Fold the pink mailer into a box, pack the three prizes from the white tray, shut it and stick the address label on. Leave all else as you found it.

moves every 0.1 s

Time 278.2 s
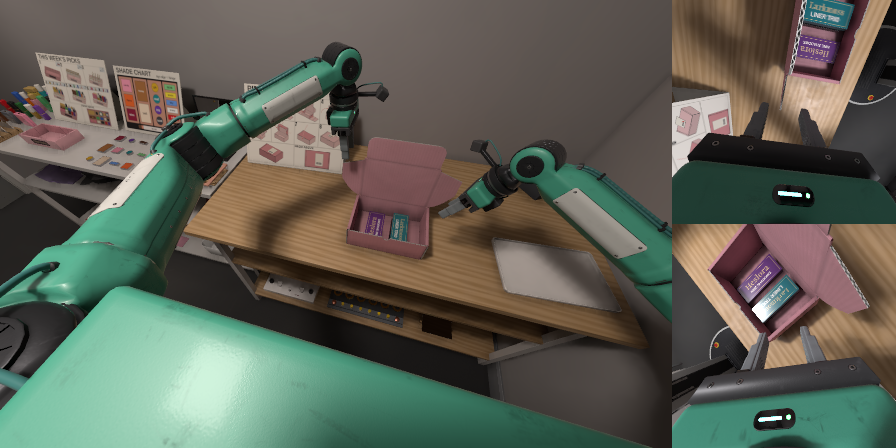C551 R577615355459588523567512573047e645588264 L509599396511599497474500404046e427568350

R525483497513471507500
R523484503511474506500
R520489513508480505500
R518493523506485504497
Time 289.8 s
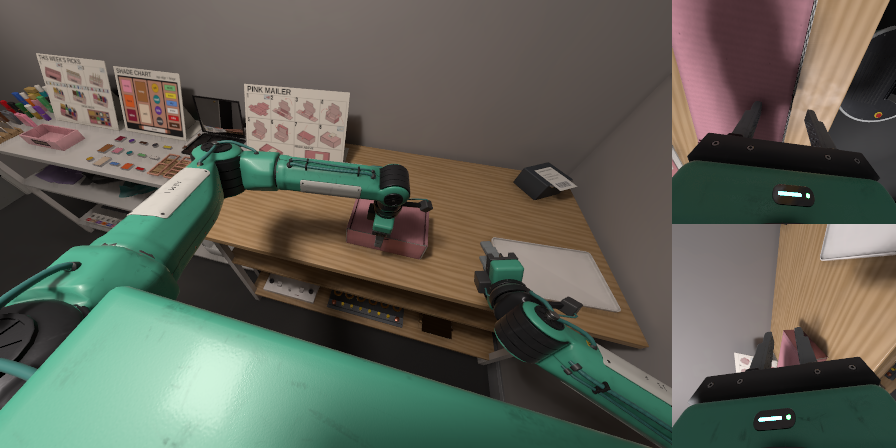C551 R590617325522535591522589461031e649603216 L534640353503599511473511404065e440578350

hold
L500484500499500500497
L502467501498501501468
L509463506497504501500
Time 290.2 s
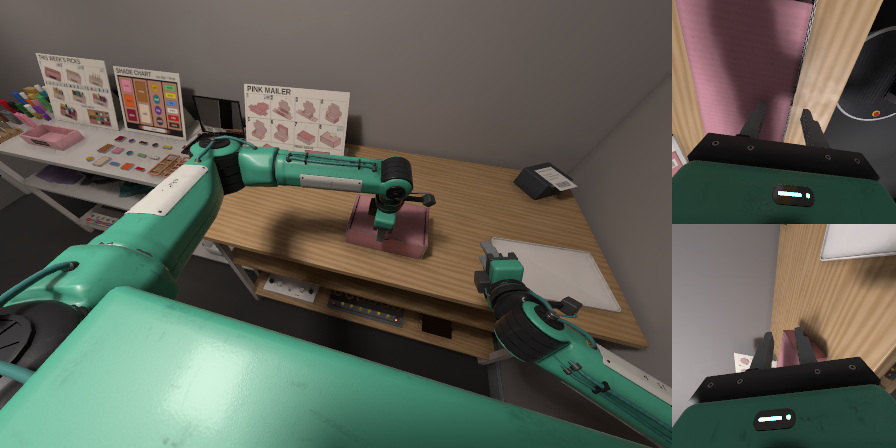C551 R590617325522535591522589461031e649603216 L534634354503599510472510404041e440575351

L515471510495507502460
L518476511494509502500
L517481510495508502500
L511486507497505501500
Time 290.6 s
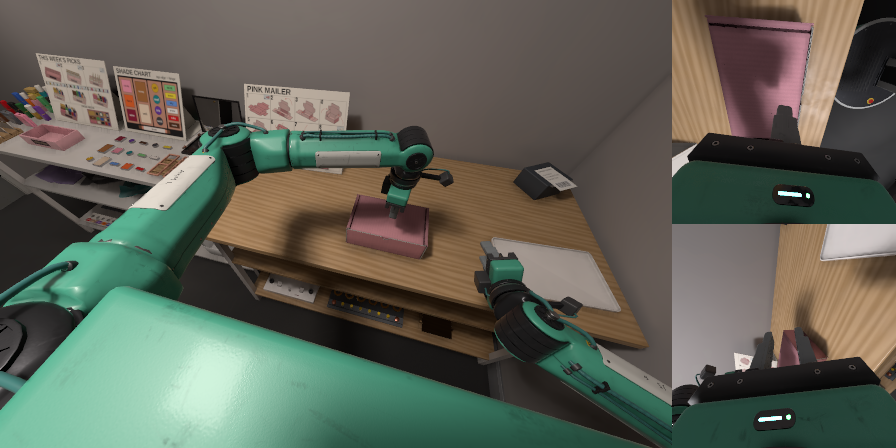C551 R590617325522535591522589461031e649603216 L542623358501600501461502408000e449569351

L505493503499503500500
L501497501
hold
hold
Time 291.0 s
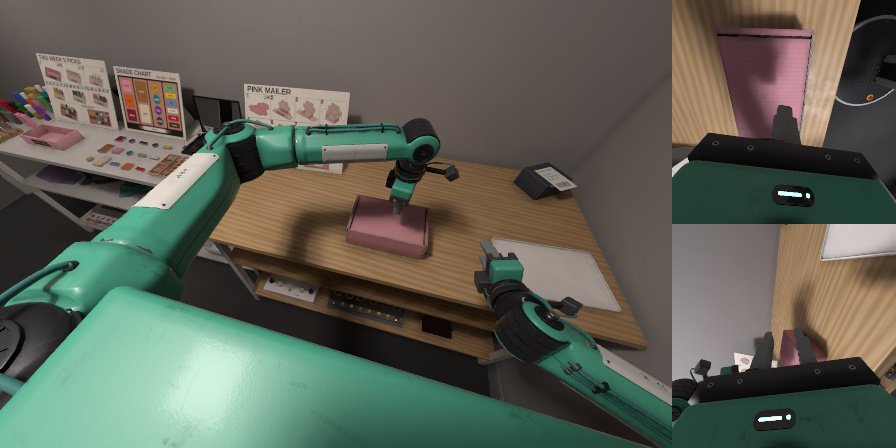C551 R590617325522535591522589461031e649603216 L543621359500600500459500409000e451568351

hold
B503501505
B511502520
B520503536
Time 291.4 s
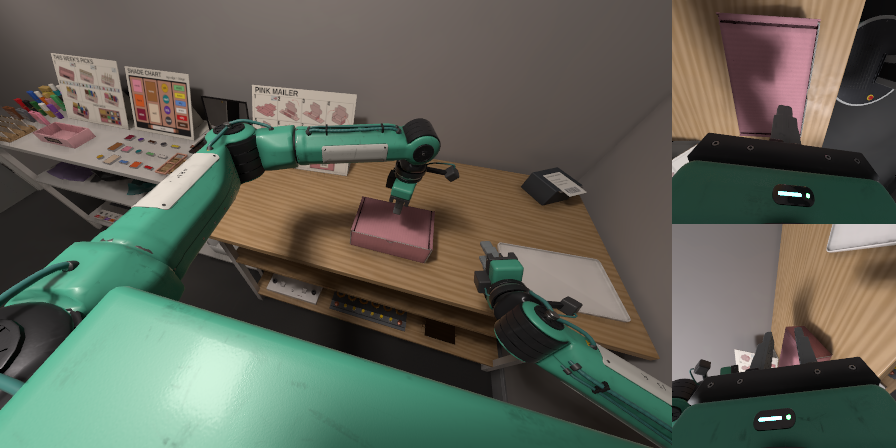C551 R590617326522534591522589461031e649604214 L543621360500600501459501409000e452569353

B525503545
B524503544
B517502531
B508501514
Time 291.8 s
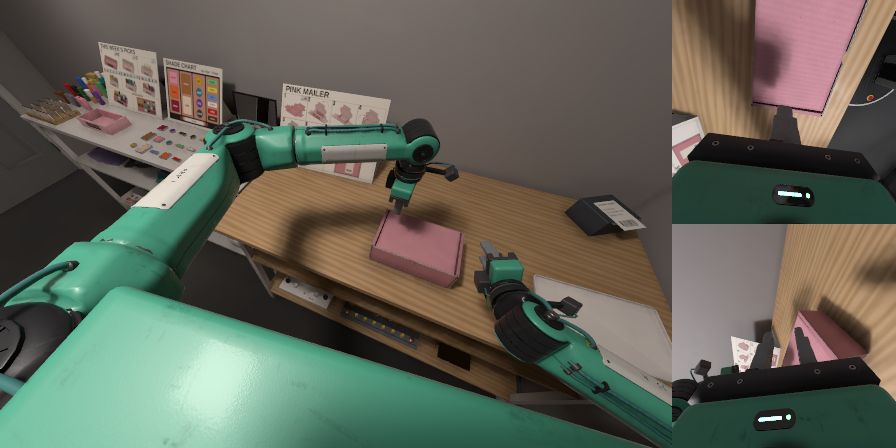C551 R590617324522535591522589460031e649603213 L543622358501600500459500409000e451568349

hold
hold
hold
hold
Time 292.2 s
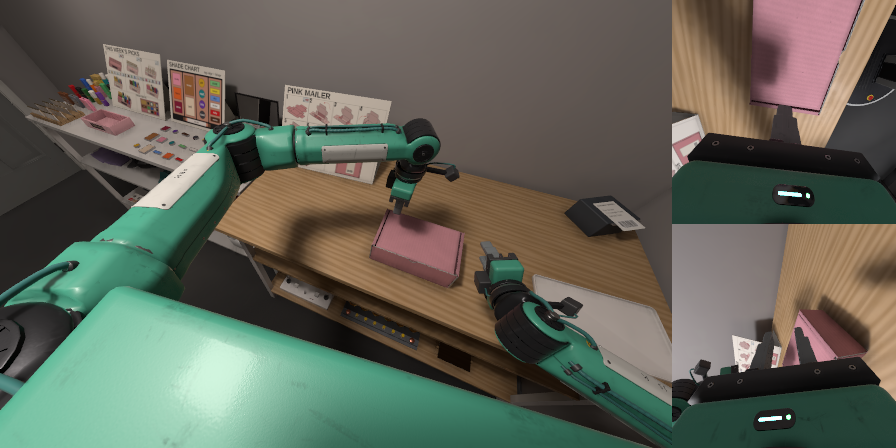C551 R590617325522535591522589461031e649603216 L543621359500600501459501409000e451568352

hold
hold
hold
hold
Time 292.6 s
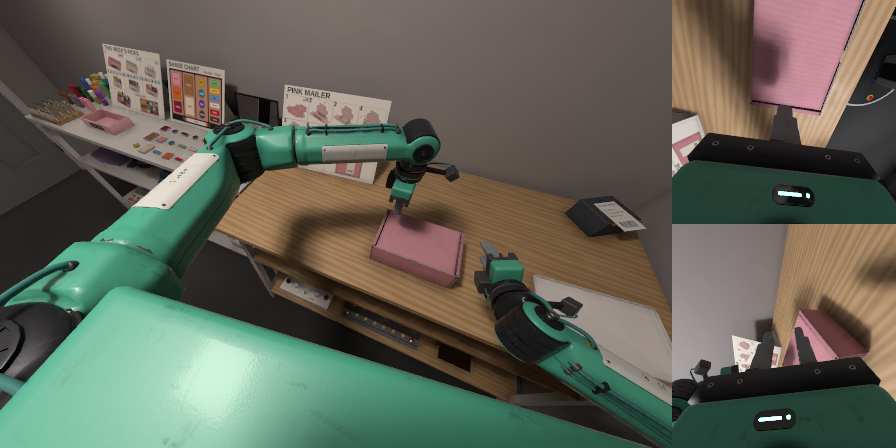C551 R590617325522535591522589461031e649603216 L543621359500600500459501409000e451568352

hold
R525502505500501502500
R551504510501503503500
R562504511501504504500e519453478
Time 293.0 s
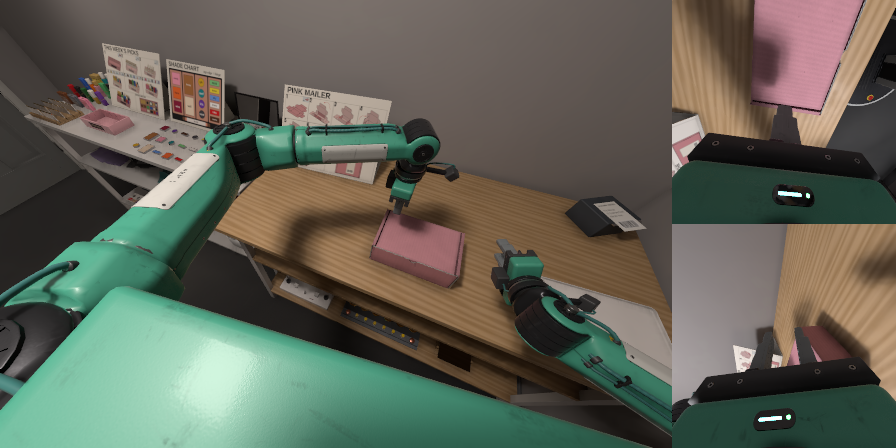C551 R604619328523535591518590461031e653595211 L543621359500600500459501409000e451568351

R562504511501503504500
R560504511501503504500
R559504511501503504500
R560504511501503504500
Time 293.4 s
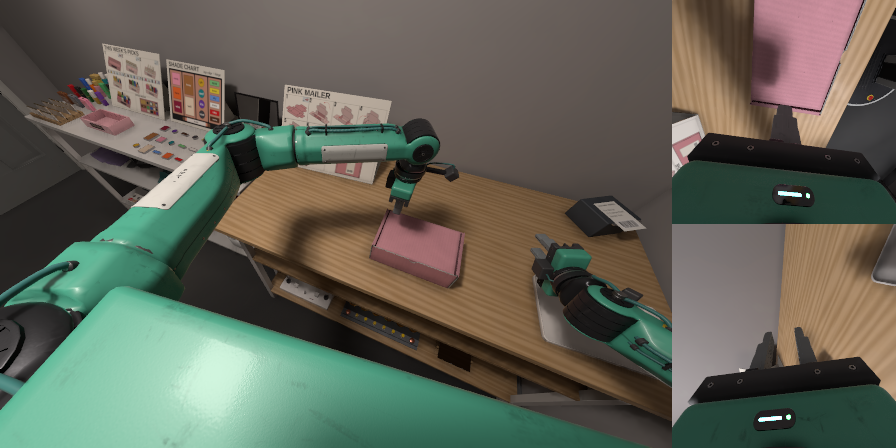C551 R632621334525535590511592461031e658579204 L543621359500600500459501409000e450568351

R560504510501504504500
R559504510501504504500e498503494
R559504511500503504503e495517494
R560505510500503504500e494523497
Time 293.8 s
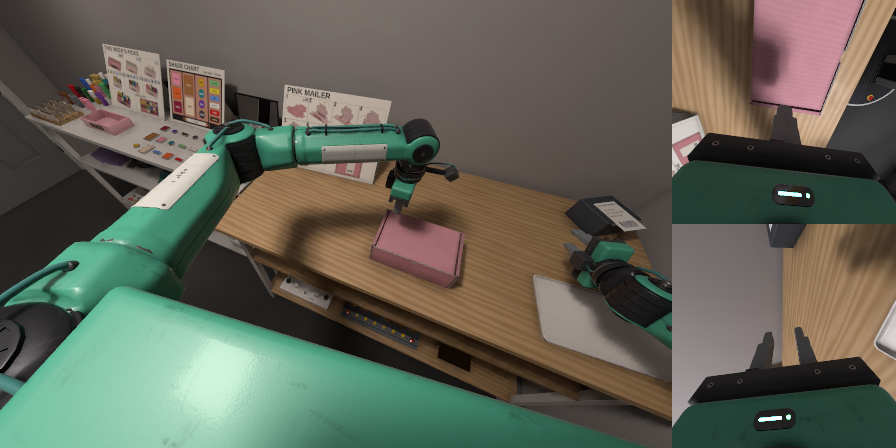C551 R659623339527536589503592461034e657578201 L543621359500600500459501409000e450568352

R560504510501504504500e494524503
R560504511501504504500e497516511
R558504511501503503500e502504518
R554503510501503503500
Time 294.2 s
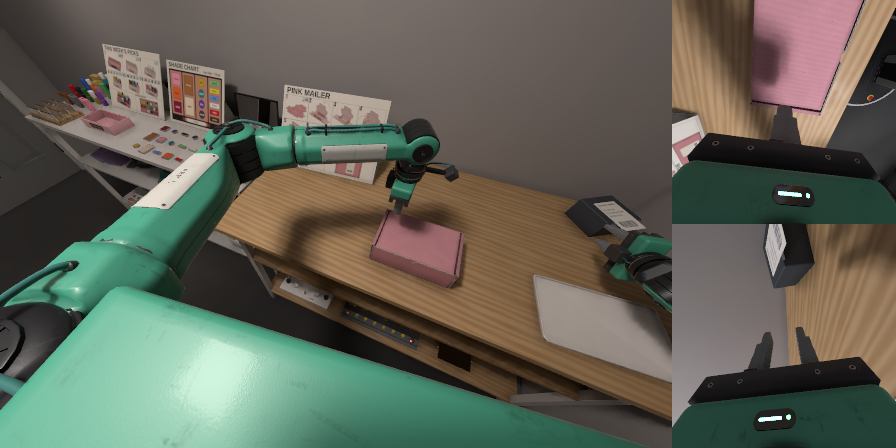C551 R685626344529537588495593463034e656583204 L543621359500600501459501409000e450568352

R550504509501503503500
R541503508501503502500
R531502505500502502500
R524502503
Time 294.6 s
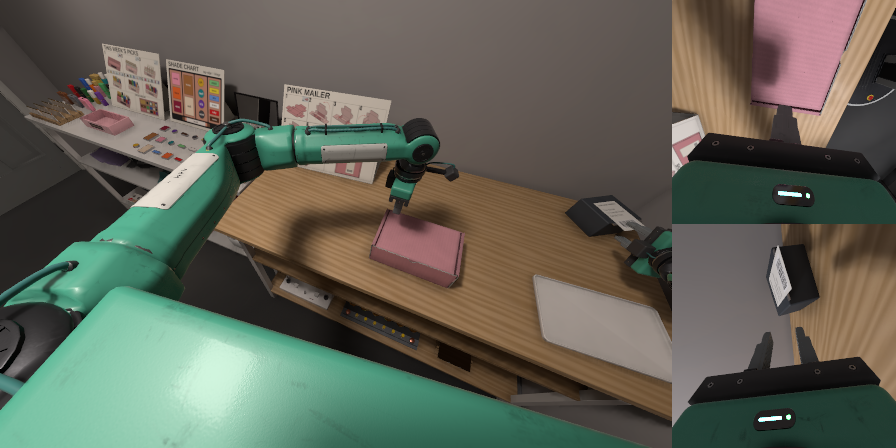C551 R703628347530537588490593464034e658580213 L543621359500600500459501409000e450568351

R523501502500501501500
R522502503500502501500
R524505501500502501500
R526510498
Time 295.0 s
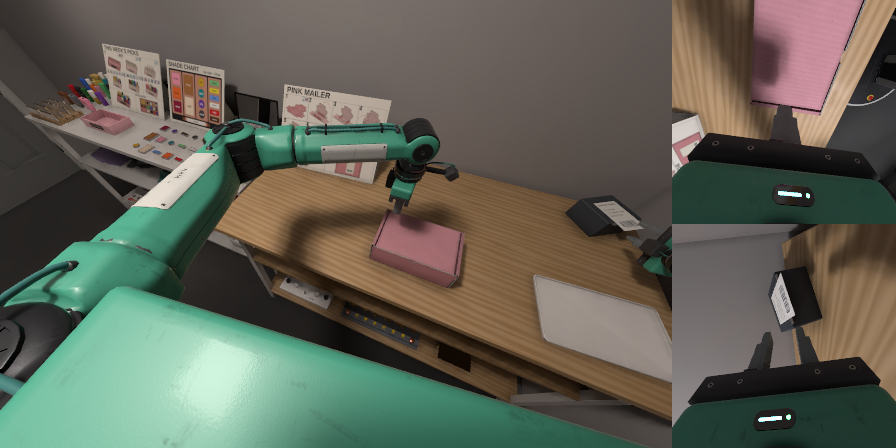C551 R714630348531537587488593465034e660573221 L543621359500600501459501409000e450568351

R527510496e500491526
R519507497e499498520
R508505498
R502500498
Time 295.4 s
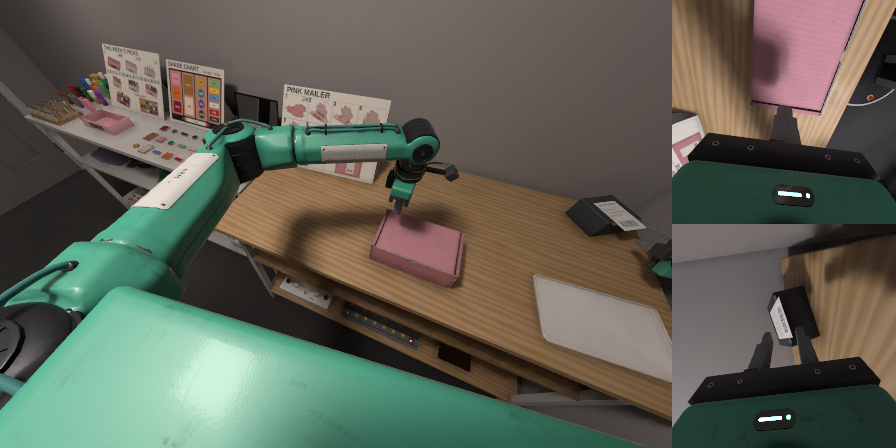C551 R721633347531538587488593464034e660570228 L543621359500600500459501409000e450568351

hold
hold
hold
R501502508504500499497
R503504516508500498495
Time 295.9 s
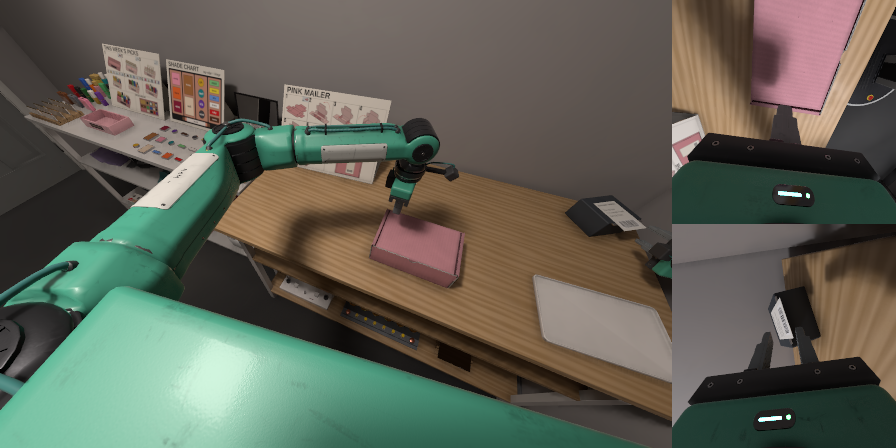C551 R722633349531535588488594467031e660572230 L543621359500600501459501409000e450568352

R504506518509500497500
R505504517509500497497
R504504516509500497500
R503504515508501497500
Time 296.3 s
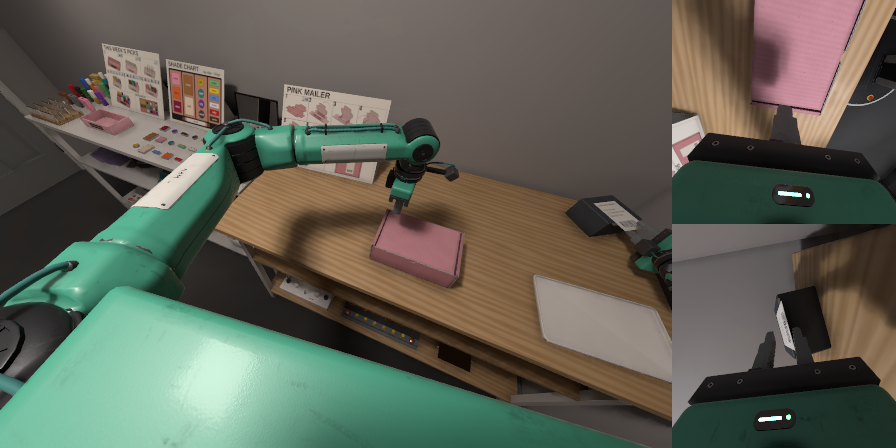C551 R725636357532522592492598479026e656582239 L543621359500600500459501409000e450568351

R501502509505501498500
hold
hold
hold
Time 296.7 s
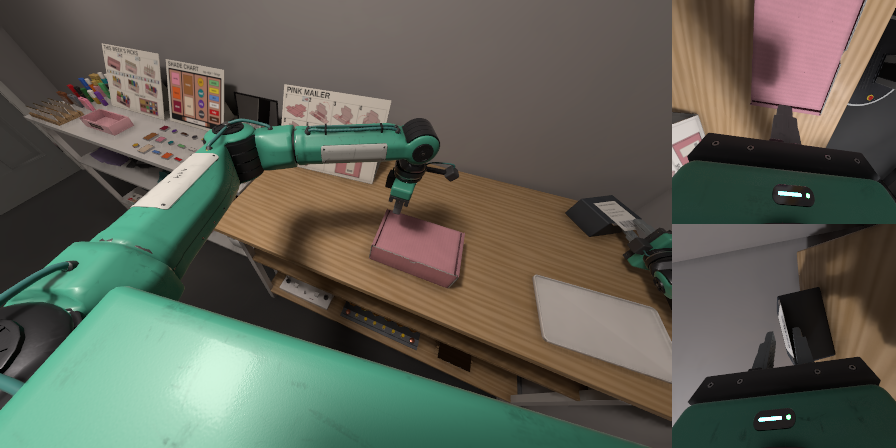C551 R725637359533517593494598484026e654586243 L543621359500600500459501409000e450568351

hold
R498498500500500500474
hold
R498498499
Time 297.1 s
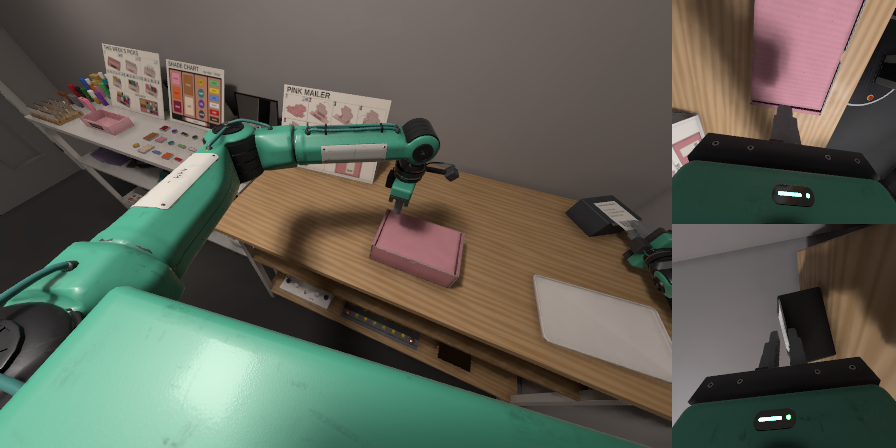C551 R725637359533518593494598484003e654586244 L543621359500600500459501409000e450568351

hold
hold
hold
R498486497
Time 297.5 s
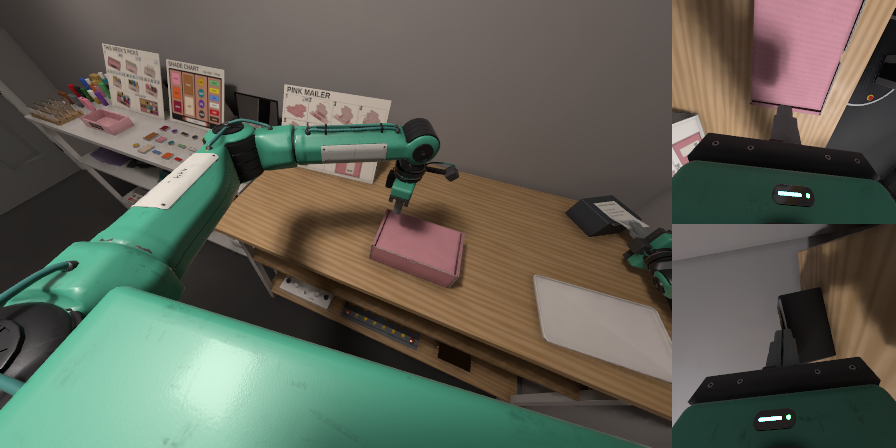C551 R725637359533517593495599484001e653586244 L543621359500600500459501409000e450568351

R499473495
R499468492
R498468493
R494472494
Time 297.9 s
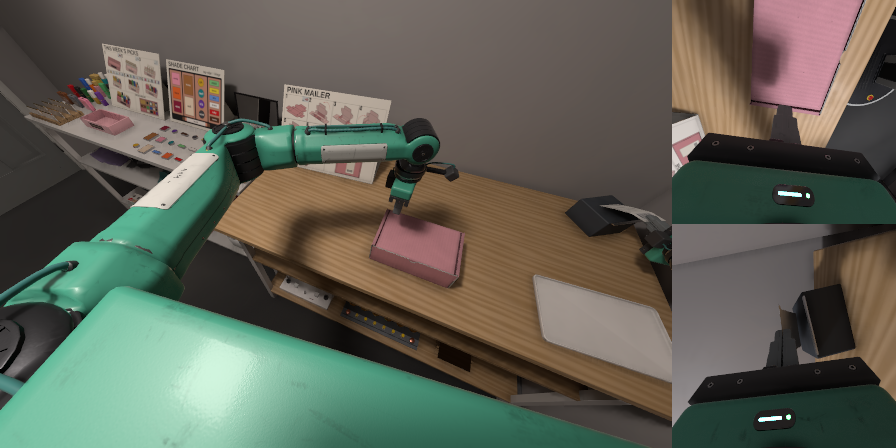C551 R726625357533517593494598484000e657579236 L543621359500600501459501409000e450568352

R489476495500501500500
R487485496
R487493497e500501492
R488497498500501499500e500503496
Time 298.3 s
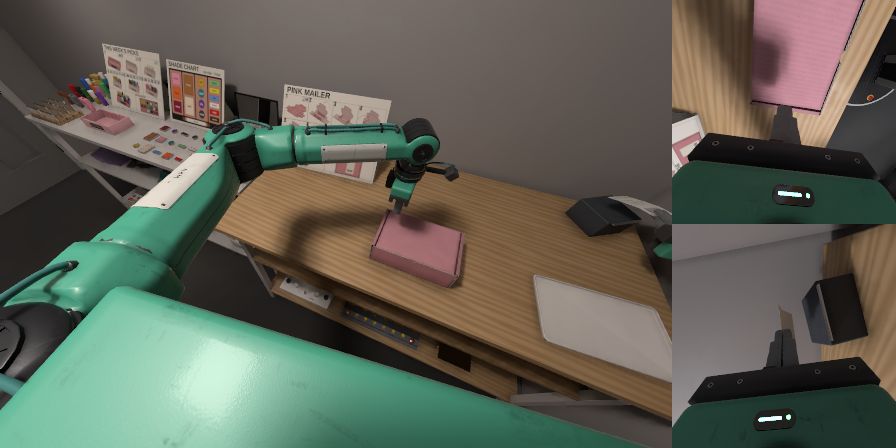C551 R722619356534518592493598484000e659577229 L543621359500600500459501409000e450568351

R487498498
R486498498500501500500
R487497497e497513492
R487497497500501500500e497512493
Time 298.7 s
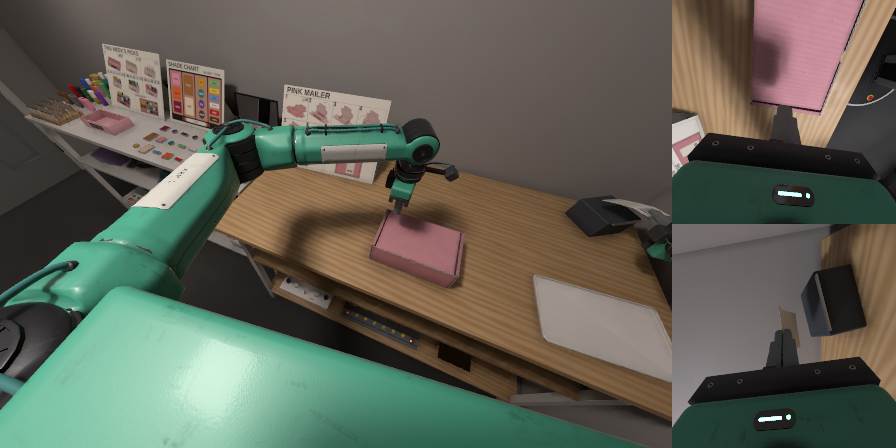C551 R717619355536518592494598483000e658581224 L543621359500600500459501409000e450568351

R487496497e498508494
R485497498500501499500e499504495
R480496498e503490497
R474497497500502499500e506479499
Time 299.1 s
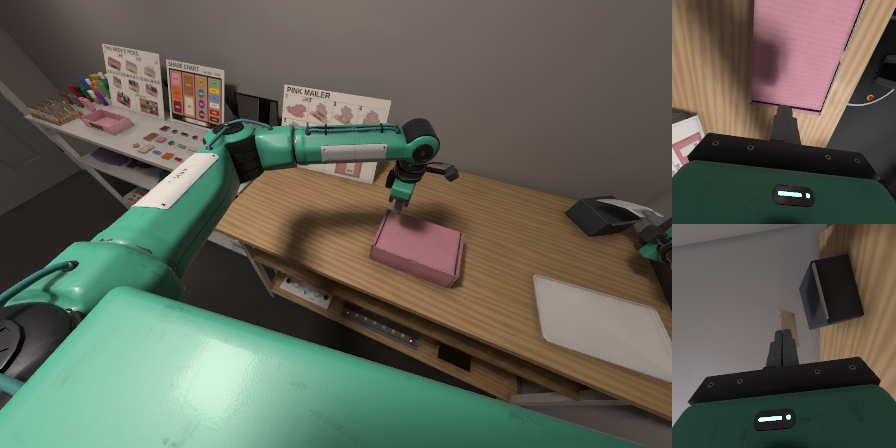C551 R711619355537518591494598483000e658581221 L543621359500600500459501409000e450568351

R473498496500503500500e505479499
R472500495499503500500e503488498
R469499495499503500500
R456500494499504500500
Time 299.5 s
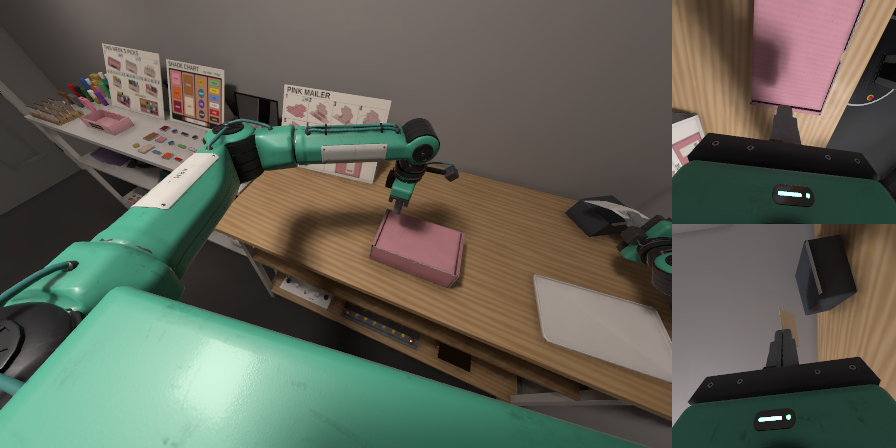C551 R699619353542518589493598483000e660573219 L543621359500600500459501409000e450568351

R444499492499505499500
R437500491499506499500
R436500492499506499500
R436501493499506499500
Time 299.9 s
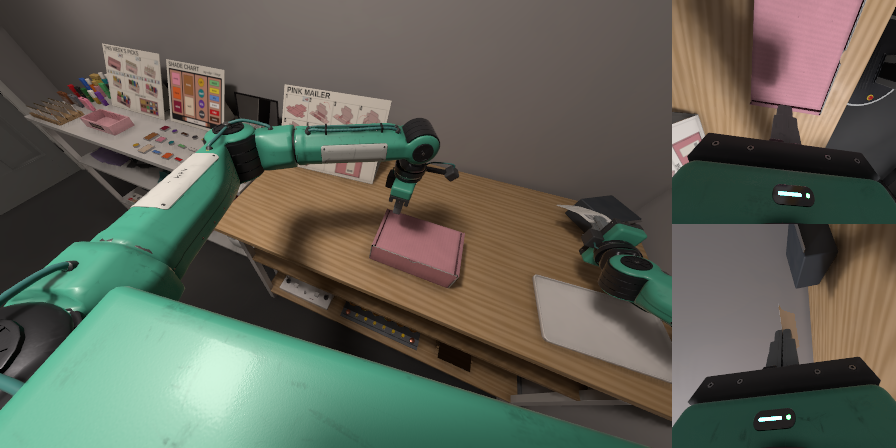C551 R673619349549520585493598482000e660572218 L543621359500600500459501409000e450568352

R438500493499506499500
R436500492499506499500e496515523
R437499492499506499500
R436499493500507499500
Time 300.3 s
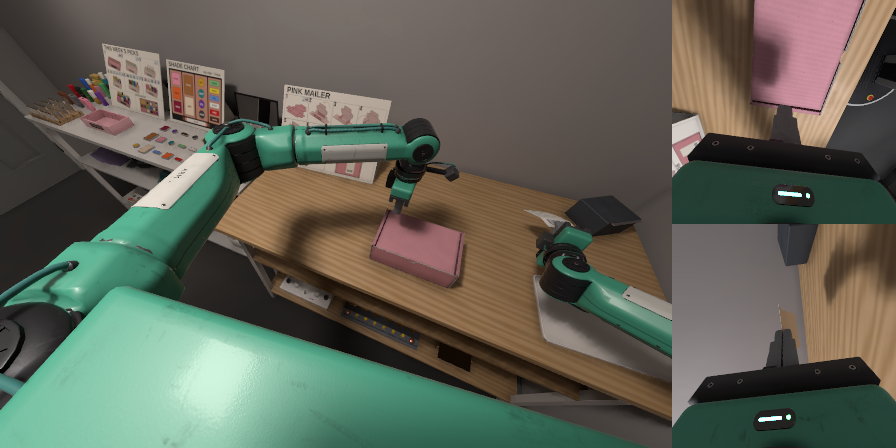C551 R646620346557521579492598480000e659578226 L543621359500600500459501409000e450568351

R437500493500507499500
R437500493500506499500e484530540
R437499492500506499500e479531544
R436499492500506499500e470545540
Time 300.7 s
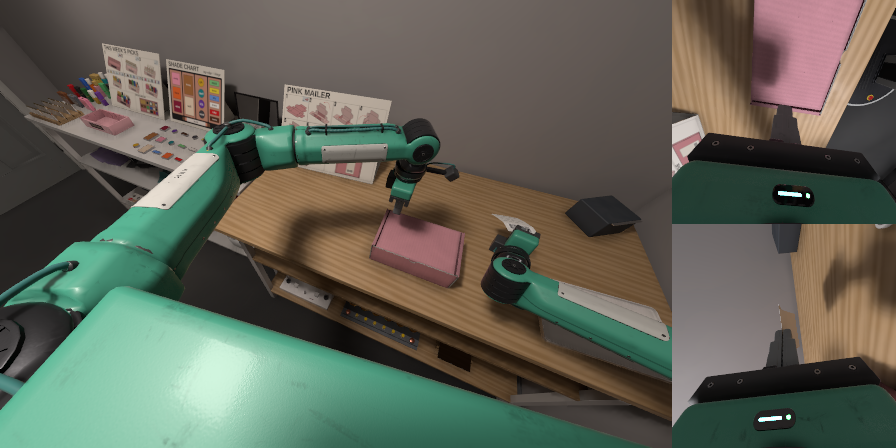C551 R619621342565521573492597479000e652591242 L543621359500600500459501409000e450568351

R435499493500506499500e457562533
R436500492500507499500e445570525
R437500492500507499500e435570520
R437500492500507499500e427566515
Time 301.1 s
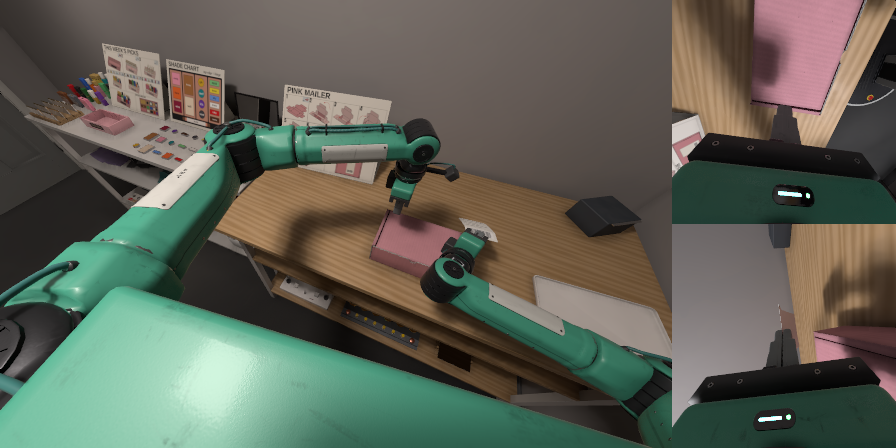C551 R591621339571522567491597478000e630619254 L543621359500600500459501409000e451568351

R437500491500507499500e421559509
R441500492500506499500e422548504
R449500493500505499500e430536501
R467499495500504499500e453521499
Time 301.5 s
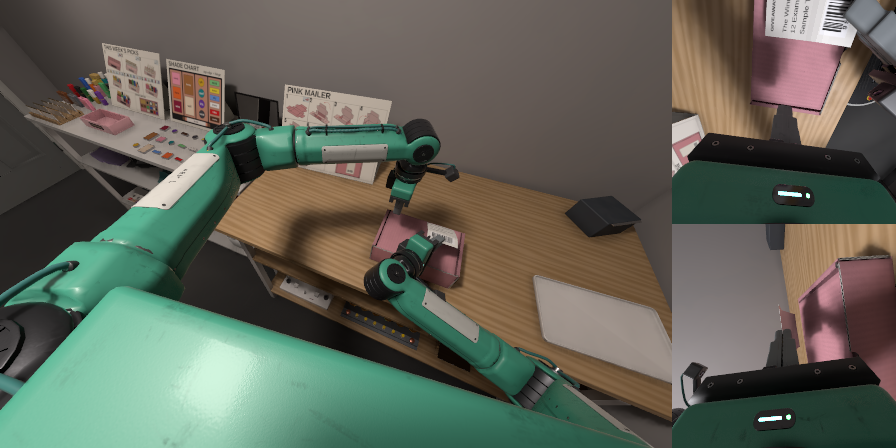C551 R566622335577522560489597478000e598641256 L544621359500600500459501409000e451568351

R484499497e477509499
hold
hold
hold
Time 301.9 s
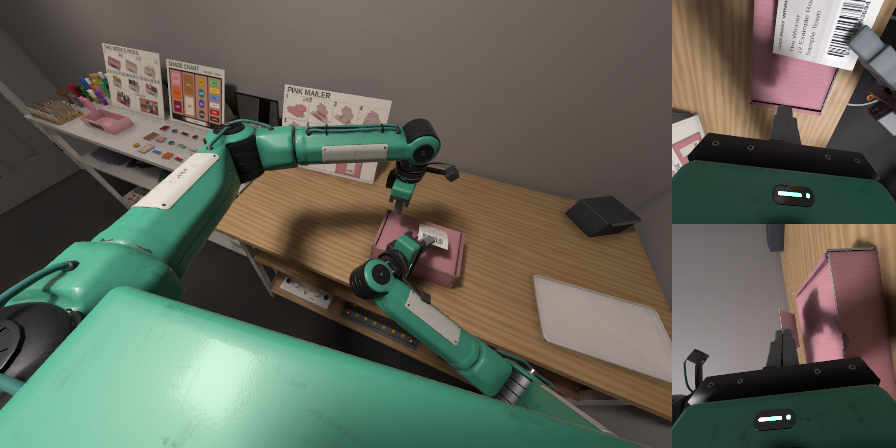C551 R562622335578522558490597478000e592643256 L544621359500600500459501409000e451568351

hold
hold
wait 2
R501500499
hold
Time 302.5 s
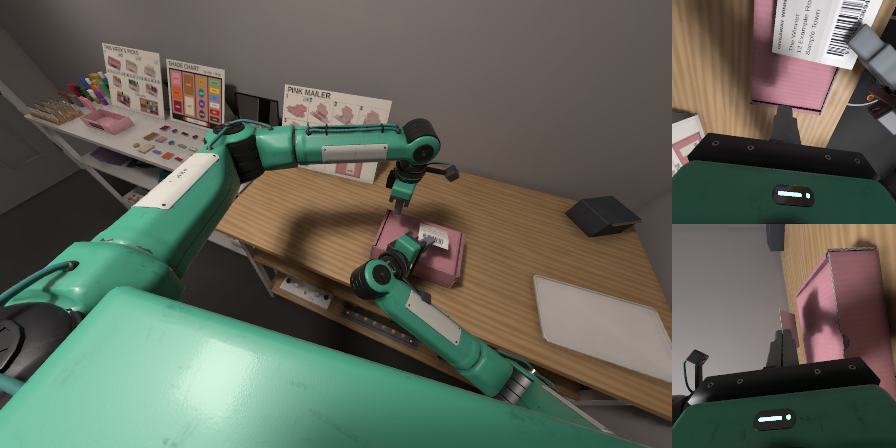C551 R563622335578522558490597478000e592643255 L544621359501600500459501409000e451568351

R500499499
hold
hold
R499504501e496503495 L510502493
R499512504500499500500e491508487 L525507483
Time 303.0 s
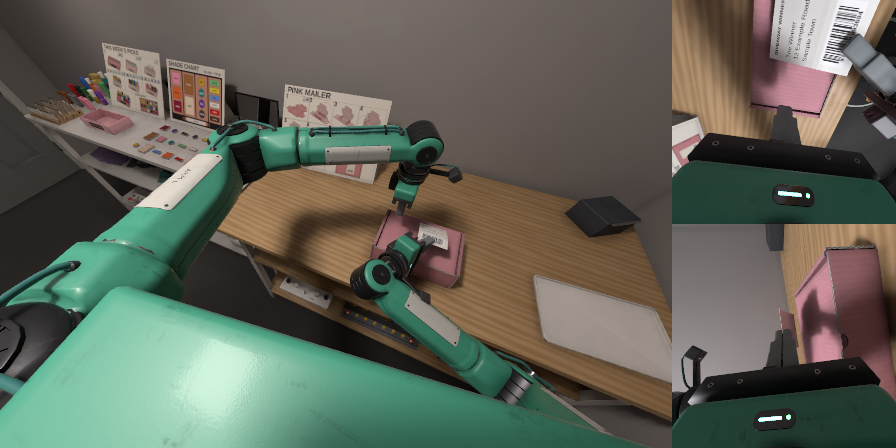C551 R563623336578522559490597478000e592644255 L547622357501600500459501409000e453569351

R499517503e488511480 L536510475
R500519501500499500500e486511478 L538511474500499501500
R499519499e486511477 L534512477
R499520499e486510478 L528514480
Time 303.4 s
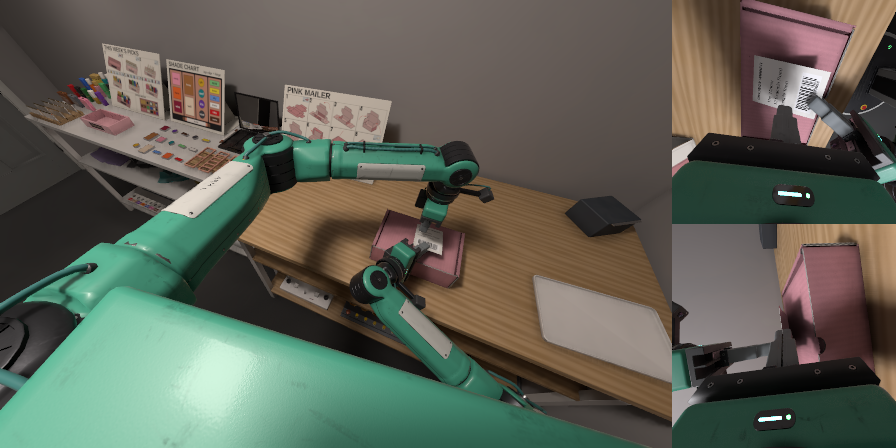C551 R562632337577522559490597478000e585649245 L562628347499600500459500409000e468572348

R499514499e490507485 L517517485
Re495503494 L506522490
L500522495
R499499500 L499515499
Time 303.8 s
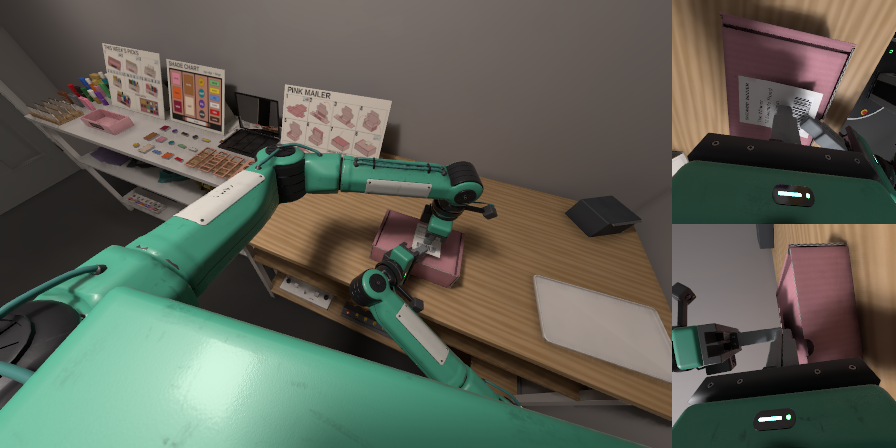C551 R562635336577522559490597477000e582650241 L566637344499600500460500409000e473576345

L499510499
L499510499
L501509503
L503507509
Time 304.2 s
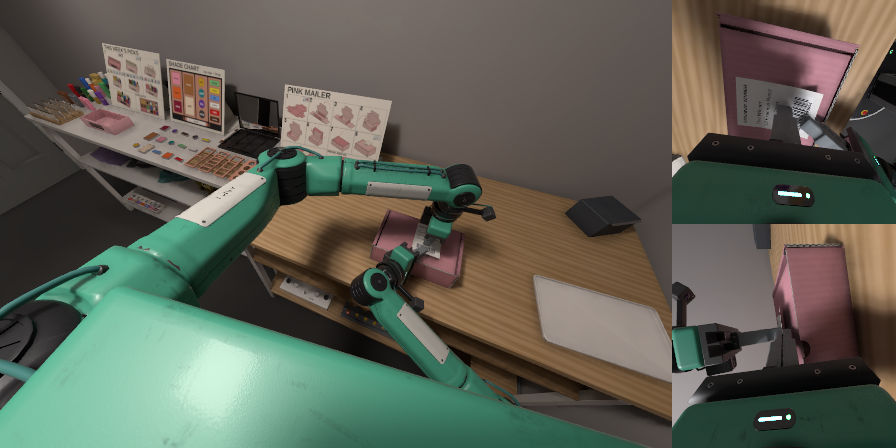C551 R563636337577524559489596476000e582650241 L566638344499600499459499409000e474578345

L505506515
L506506518501499499500
L506505519
L506505519
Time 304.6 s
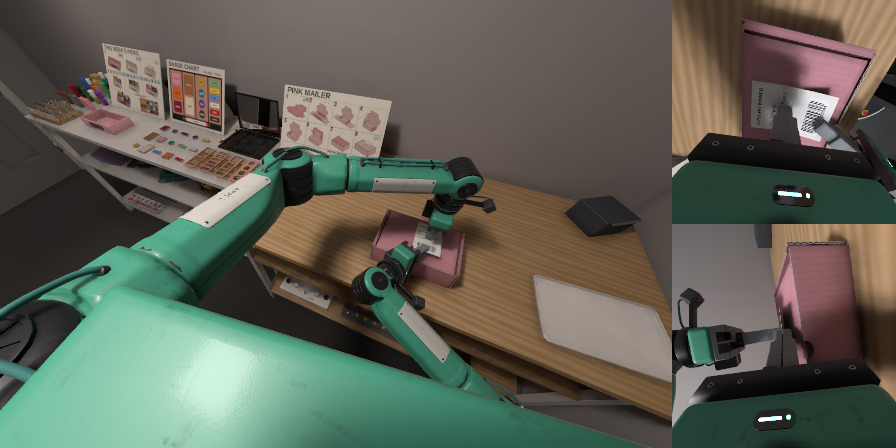C551 R563635338577523559489597477000e583650242 L569638350499600498460498408000e477577344

L506505518
R496498496501500499513 L506504517
R497497497 L504502513
R497496497e493502496
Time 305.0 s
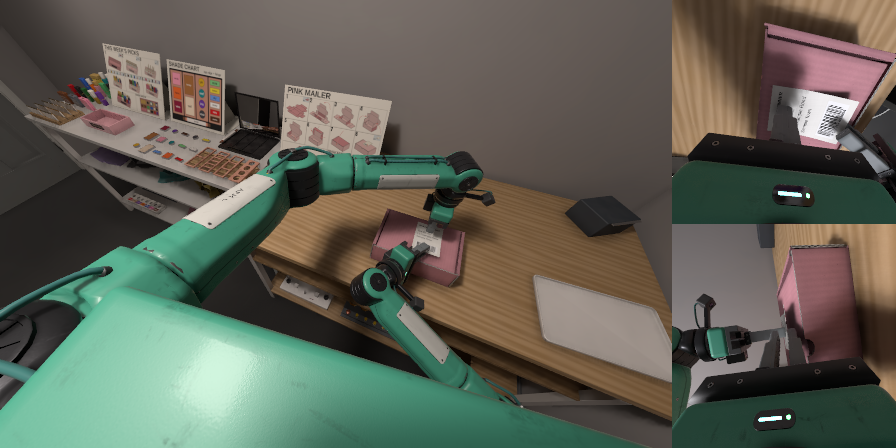C551 R562634337577522560490597478013e583650242 L571639356500600499460499408000e480577343

R497496496e489504492
R497497494e490504491
R496497489e488505486
R493496483501500500509e483506479
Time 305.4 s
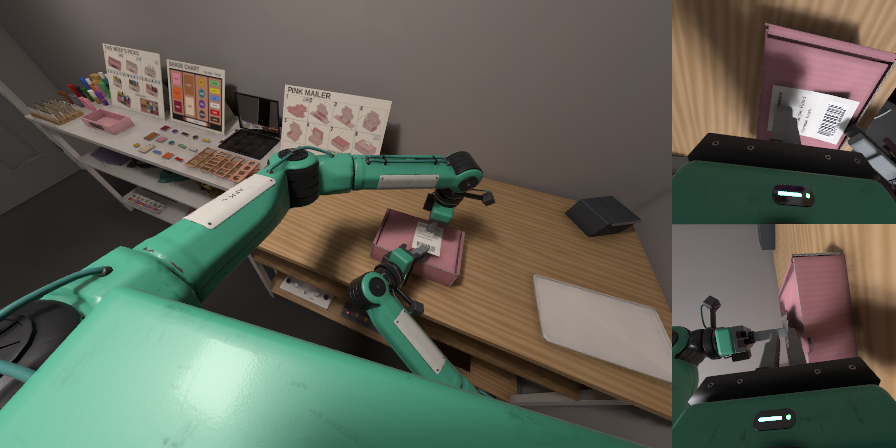C551 R561633333577522560490597478013e578652237 L571639356500600500460500408000e480577343

R495494477500497504500e490505473 L499496499
R502492473498493510517 L498485498501500500510
R510490473497491512500 L495479490
R516490475497491512518 L491482479500500500514e489491506
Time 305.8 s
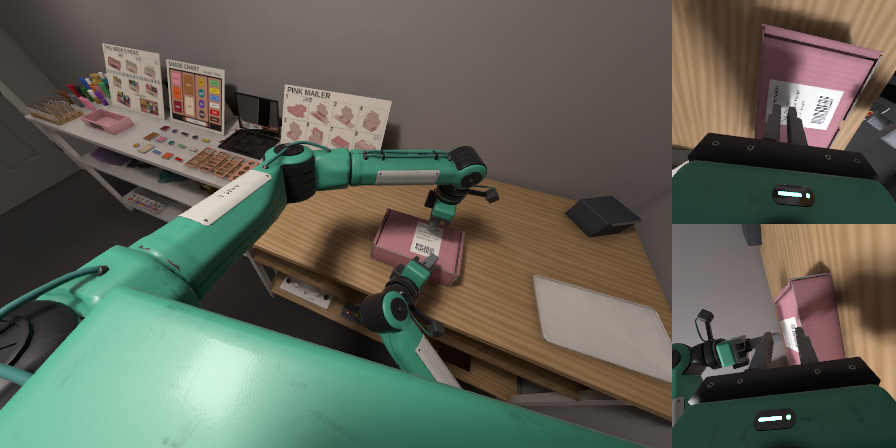C551 R563630322566534567479594473044e578653224 L570633353500600501460500408016e478575344

R525490483498493509500 L488490472
R537489492498495505519 L486497472
R546488499498496503500e541489492 L487505473
R550488502498497502520e544486493 L488511475
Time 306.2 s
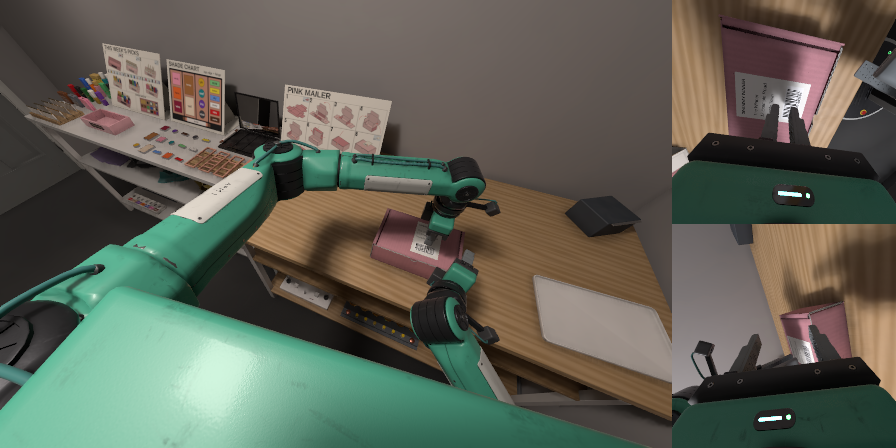C551 R580625319558542570473591468081e593650216 L565633342500600501460501408015e473575346

R552488502498498501500e544483492 L492513481
R551488502499498501519e543480490 L496512491
R549489502499498501500 L498512497
R545490502498498501500 L499511500
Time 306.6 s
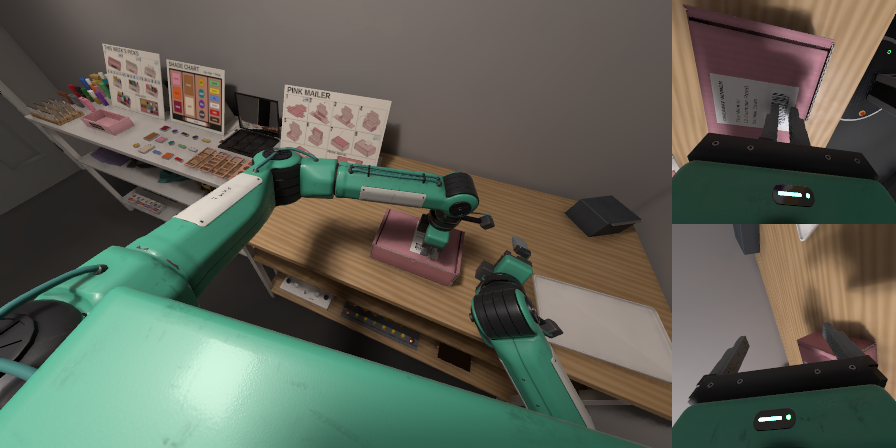C551 R603620321555545571473590465110e611641212 L563639338500600500460500408015e471579346

R532491502499498501500e513491490 L499507500
R517494501e479511492
R507498500e470517495
Re483509499
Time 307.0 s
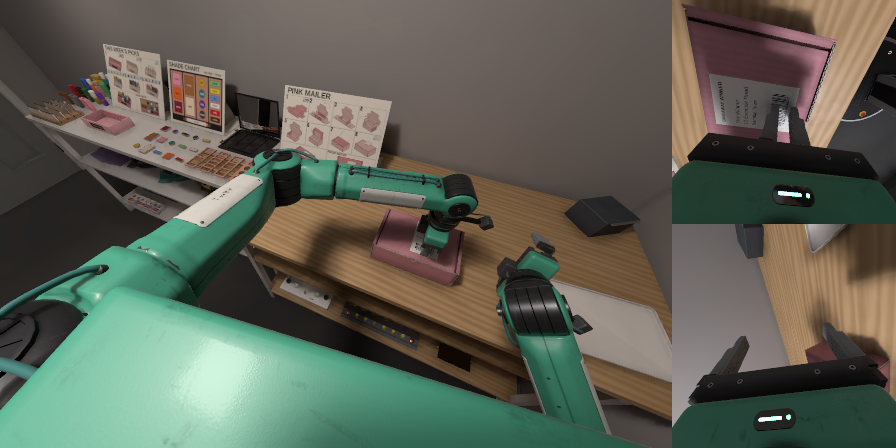C551 R610619321553546572472589464110e609642208 L564640339500600501460501408015e471579346

hold
hold
R499500499
L498505499499500500503
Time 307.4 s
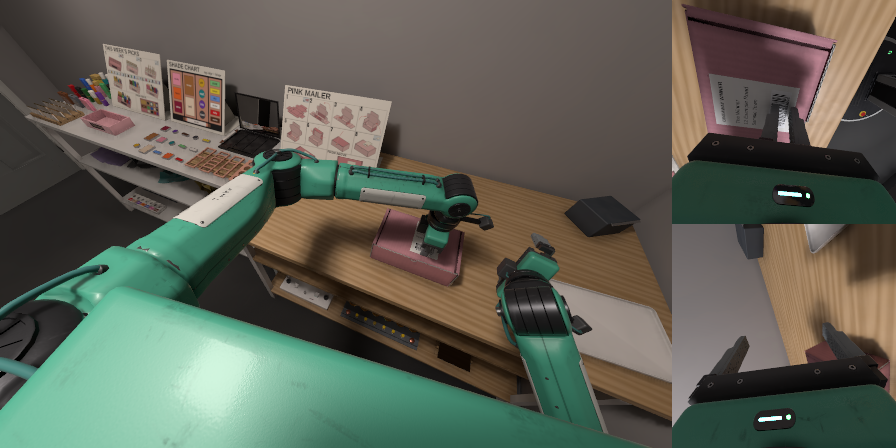C551 R610619321553545572472589464110e608643208 L563640339500600501460501408015e471579346

L497492500
L496473501500500500520
L487462503500500500500
L472466505500500500524
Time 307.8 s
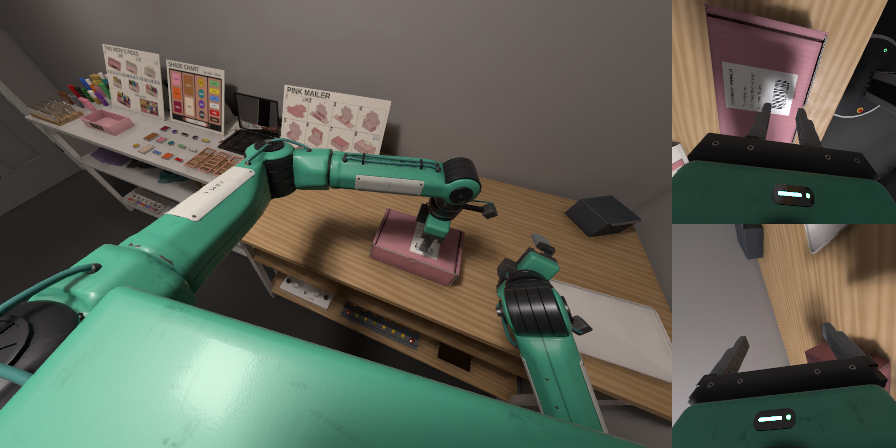C551 R610619321553545571472589464110e607643207 L559629339500600500460500408047e468575347

L461475508e465486511
L456480510500500500528e459487510
L453482511
L453482511499500501528
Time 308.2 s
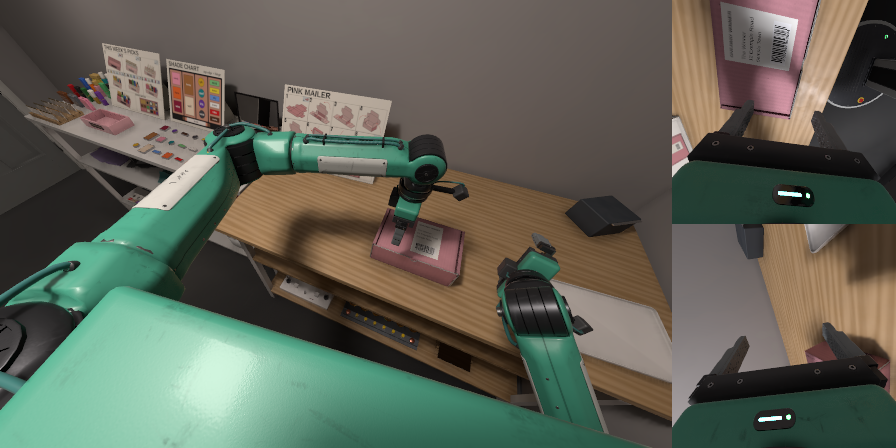C551 R610619321553545572472589464110e608643207 L540620344501600501460501408096e450569351

L454483510
L458484509500500500500
L469488507
L482493504
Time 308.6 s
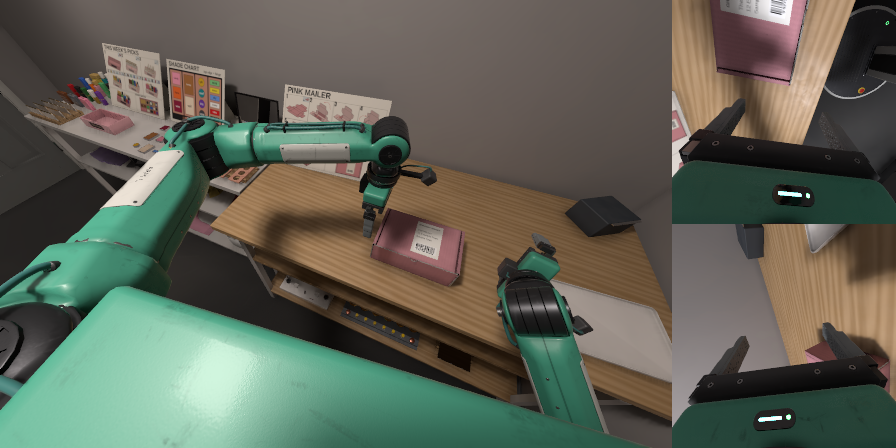C551 R610619321553545572473589464110e608643207 L525614348501600500460501408110e434567352

L493497501
L498499500
hold
hold
hold
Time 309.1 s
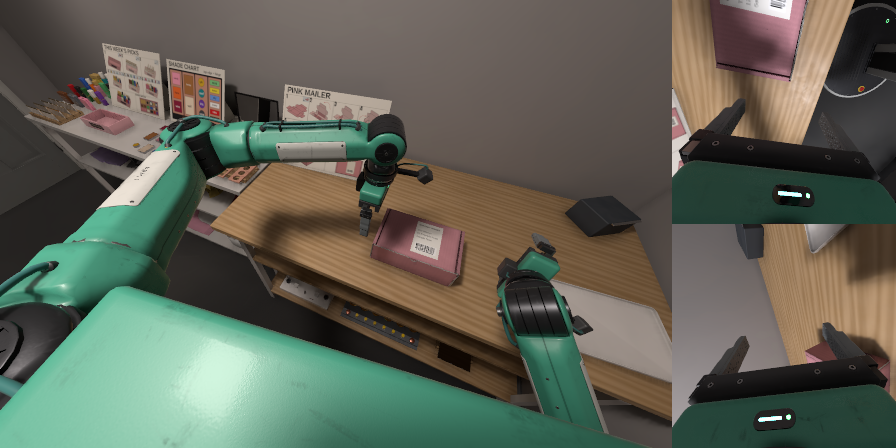C551 R610619321553545571473589464110e608643208 L524614348500600500460500408110e432567352

hold
L500499499
L501499499
hold
hold
